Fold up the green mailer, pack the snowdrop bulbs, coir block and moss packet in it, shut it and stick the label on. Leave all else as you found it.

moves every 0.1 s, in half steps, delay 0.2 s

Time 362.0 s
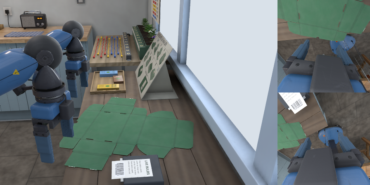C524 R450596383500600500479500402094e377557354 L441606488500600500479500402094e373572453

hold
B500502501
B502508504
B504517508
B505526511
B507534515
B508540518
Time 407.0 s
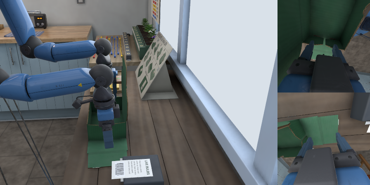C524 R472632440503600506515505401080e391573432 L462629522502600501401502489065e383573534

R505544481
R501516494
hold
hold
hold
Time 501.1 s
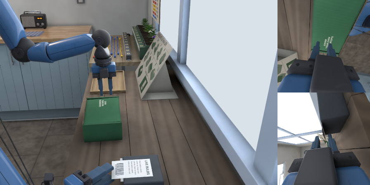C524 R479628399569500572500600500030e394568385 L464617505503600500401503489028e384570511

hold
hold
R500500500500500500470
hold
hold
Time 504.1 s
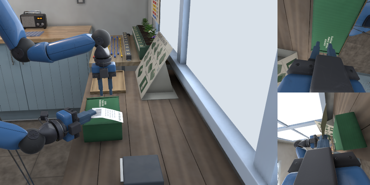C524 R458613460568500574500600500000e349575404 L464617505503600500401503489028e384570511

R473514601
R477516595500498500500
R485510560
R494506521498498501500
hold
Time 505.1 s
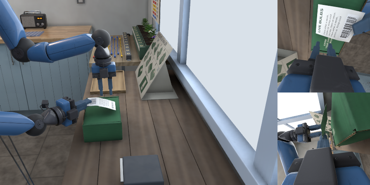C524 R450616487566500575500600500000e356576401 L464617505503600500401503489028e384570511

R498522506498500520500 L503506468
R499514502497500526500 L504504472
R500510500496500528500 L502504478499500502500
R500508500497500526500 L502504480
R502504501498502522500 L501502482
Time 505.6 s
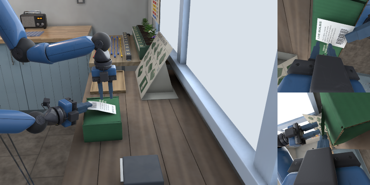C524 R450621488565513575483598498000e356576401 L465618498503600500401503489028e385569509

R502502501498500520500 L500502485
R500502500499500518500 L502502486
R500504500498500520500 L502504484
R502504501498500522500 L503504476
R504508501497500524500 L503506468
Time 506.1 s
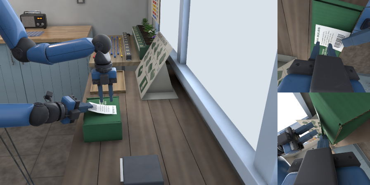C524 R450622488561527574464593496000e354576400 L466619494502600500401502489028e386569507

R502508499496500520500 L501518475
L501532490499498502500
L500534500
R500502500500502500500 L500528500500500500500
L498524499
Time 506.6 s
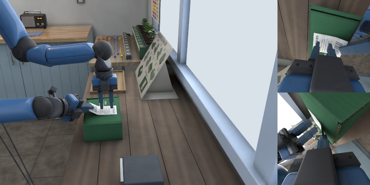C524 R451623488556538574450587494000e355576401 L466625488501600500401501488028e387568505

L498520499
L500518500
hold
hold
R502500501500500500500
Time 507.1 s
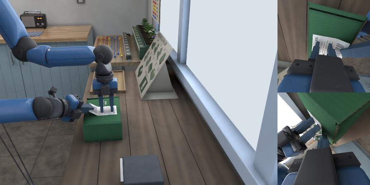C524 R451624488557538573450586494000e356576401 L466628488501600500401501488029e388567505

hold
hold
R502500501
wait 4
R502500501500500500514
R502498501
R500494500
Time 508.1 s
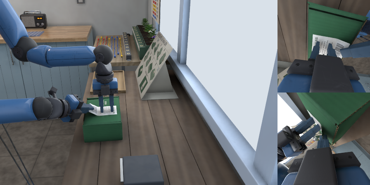C524 R451624488557538573450586494000e356576402 L466628488501600500401501488029e388567505

R498494499
R496498499501498498500
R500498500
hold
R496492491
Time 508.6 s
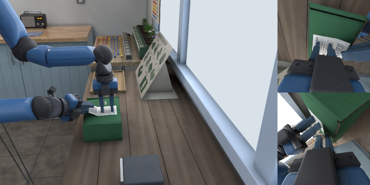C524 R450623488557537573451587494014e355576401 L466628488502600500401502488028e388568505

R486486477
R474480466
R471478456 L496514501
R471468440 L494502500501500498500
R474458422 L488484499
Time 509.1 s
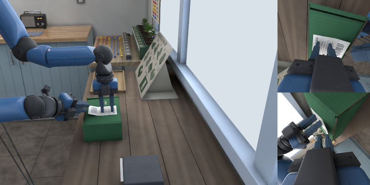C524 R446619482557537573451587494014e350575398 L467628488502600500401502488028e388567505

R475452412 L470480498
R474448409500500500500 L445490495499500498500
R473448411 L449506496
R475450414 L473516499
R485468442 L496522501
